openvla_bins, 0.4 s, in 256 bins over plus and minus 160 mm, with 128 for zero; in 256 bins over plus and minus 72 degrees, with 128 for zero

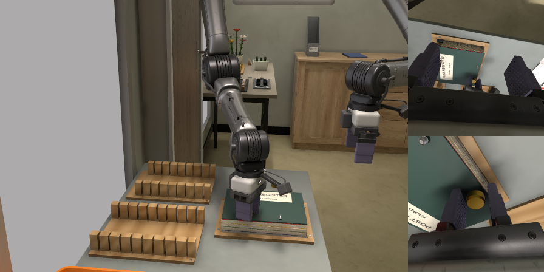R 109 187 1086, 0 95 32, -51 28 -81, 33. L 368 33 1039, 0 94 33, -12 32 -94, 94. Camera 593, 0 -95 -32

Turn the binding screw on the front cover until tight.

128 128 128 128 51 102 90 128 128 128 128 128 128 255
